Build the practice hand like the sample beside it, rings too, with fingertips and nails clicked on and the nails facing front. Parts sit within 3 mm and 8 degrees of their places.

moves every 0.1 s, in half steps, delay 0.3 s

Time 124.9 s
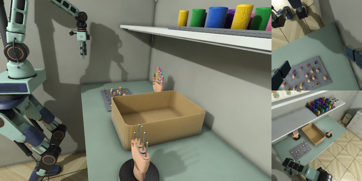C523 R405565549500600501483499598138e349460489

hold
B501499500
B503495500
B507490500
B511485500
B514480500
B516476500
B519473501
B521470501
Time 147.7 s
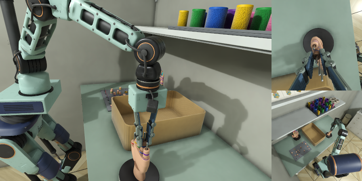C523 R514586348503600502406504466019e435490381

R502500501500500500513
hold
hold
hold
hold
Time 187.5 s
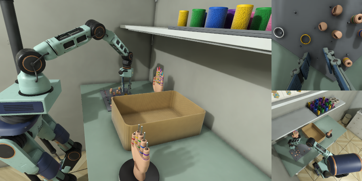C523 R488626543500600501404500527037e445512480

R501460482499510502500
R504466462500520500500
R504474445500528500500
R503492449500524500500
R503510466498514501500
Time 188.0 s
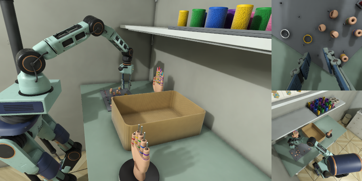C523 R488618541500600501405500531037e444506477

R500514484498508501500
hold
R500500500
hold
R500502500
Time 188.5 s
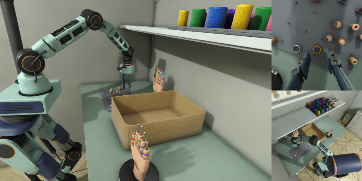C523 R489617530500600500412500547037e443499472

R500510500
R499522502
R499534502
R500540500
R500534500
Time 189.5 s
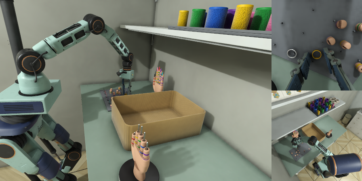C523 R489626531500600500412500547037e445505474

R500500500500500500463
hold
hold
hold
hold
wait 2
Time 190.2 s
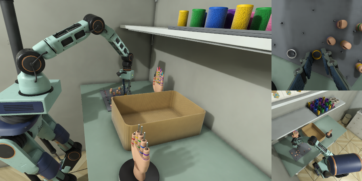C523 R489627531500600500412500547025e445505474

hold
R498486499
R498474493e498480483
R488468474
R478470449
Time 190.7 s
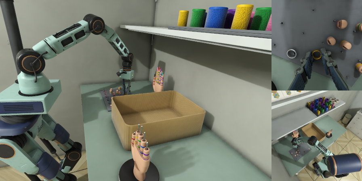C523 R489626531500600500412500547024e445504474

R469460422500496500500
R465450402499494502500
R468442391499492502500
R475438388499488502500
R483434390497484503500
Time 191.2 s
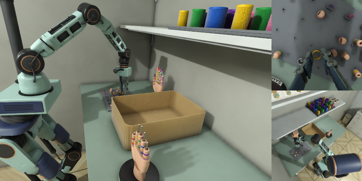C523 R483615514501600501411500545024e440488462

R491430392497484503500
R500426395497484503500
R507422392499482502500
R515422396499482502500
R522422398498482501500
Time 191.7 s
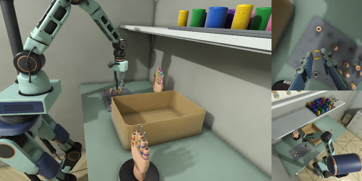C523 R479596485500600500406500533024e427471440

R529422404498484501500
R537420404498484501500
R543422406499484502500
R547426407499484502500
R551430406498482499500
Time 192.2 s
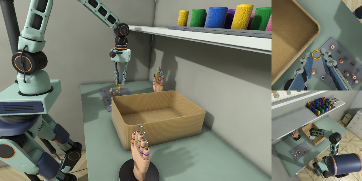C523 R486575457500600500401500517024e414463428

R556432405498482499500
R556438403500484500500
R559446400500484500500
R558454395498484499500
R557462391498484499500
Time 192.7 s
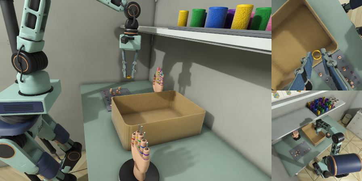C523 R500555431500600501400500500024e415464421

R552474387498484499500
R548484380498484499500
R538500378500484500500
R528514375500482500500
R518530376499482498500
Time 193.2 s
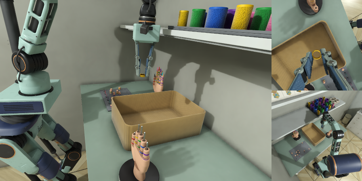C523 R514546400499600500401499485024e427471410

R507540378499484498500
R497552384498486499500
R489560390498488499500
R483566405
R481568421500496500500
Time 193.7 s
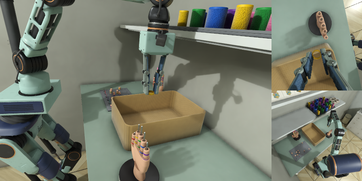C523 R518554367499600500405500469024e436482395

R486558449
R492542473
R496520493
hold
hold
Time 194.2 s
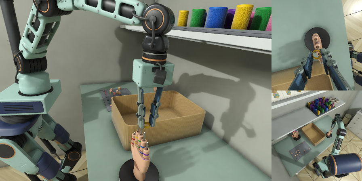C523 R515570348499600500406500465024e436488386

hold
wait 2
R500514500499500498500
R498530499
R498544499
R500548500501500498500
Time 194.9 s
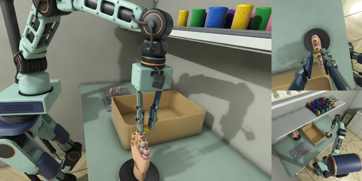C523 R515571348500600500406500466024e436488386

R500542500
R499532502
R500536500
R500544500
R500540500
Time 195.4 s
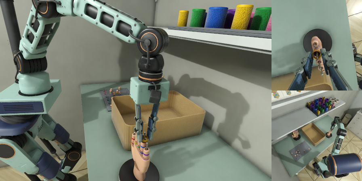C523 R514582348501600499406501466024e437489385

R500528500
R500514500
hold
hold
R500500500500500500513
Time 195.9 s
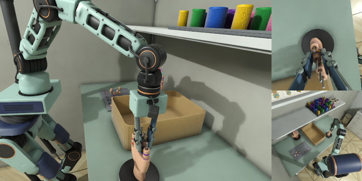C523 R514592348501600499406501466024e438492383

hold
hold
hold
hold
hold
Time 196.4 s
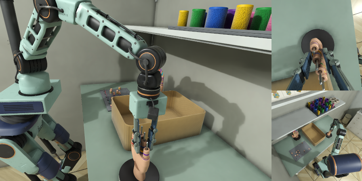C523 R514592348501600499406501466037e438492383

R500480500
R499458502
R501432504
R501414511
R503404536
R504402563
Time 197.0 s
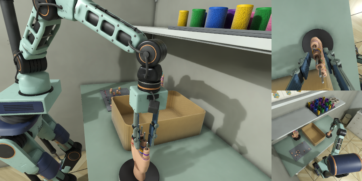C523 R514586348501600499406501466037e437490384

R502416587
R499428601
R494442610
R493454616
R490470619
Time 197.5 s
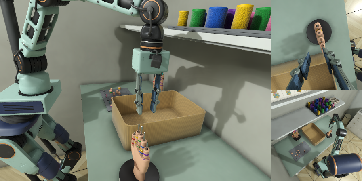C523 R515559367502600499406501465037e431478396

R485480620
R480492623
R479502621
R477514620
R473524619
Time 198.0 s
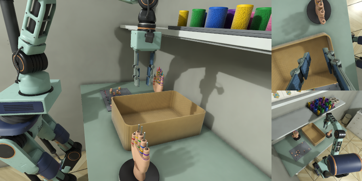C523 R511552400502600499406501466037e423469410

R470532614
R469540612
R468548607
R467556605
R466562601
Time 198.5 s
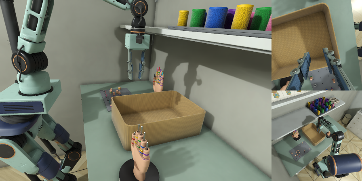C523 R503559432501600499406501466037e418465420

R466568599
R467572595
R468578593502500501500
R471580589
R473582588
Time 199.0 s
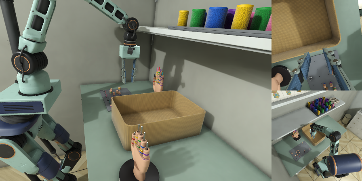C523 R494577460501600499406500466037e422467428

R477584587
R483586589
R491584589
R501582591
R517574595
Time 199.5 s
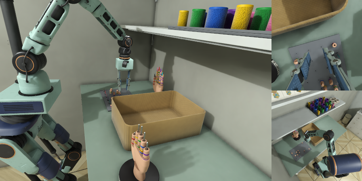C523 R487600485500600499406500466037e434475440

R531562597
R547542589
R556522579
R549510556
R535504534
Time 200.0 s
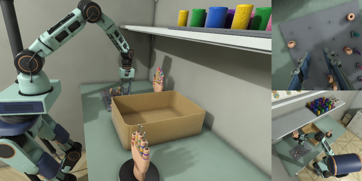C523 R492618510499600499406499466037e448494458

R519500513
R507498504
hold
hold
R502514501
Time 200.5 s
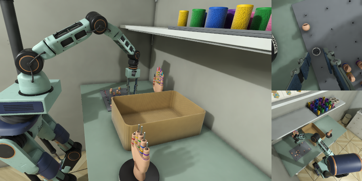C523 R500620519500600500406500466037e451503463

R502528501
R500532500
R500524500
R500514500
hold
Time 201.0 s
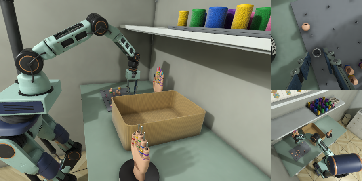C523 R500624519500600500406500466037e452505464

hold
R500500500500500500463
hold
hold
hold
hold
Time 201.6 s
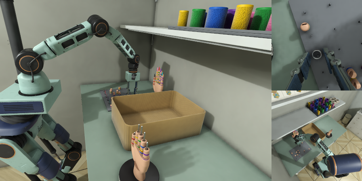C523 R500626519500600500406500466030e453506464

hold
hold
hold
R500484500
R497470497
R484474481
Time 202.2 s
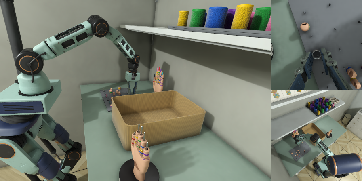C523 R500626519500600500406500466024e453506464

R470486463
R456482439
R445468418
R450450406
R462434401
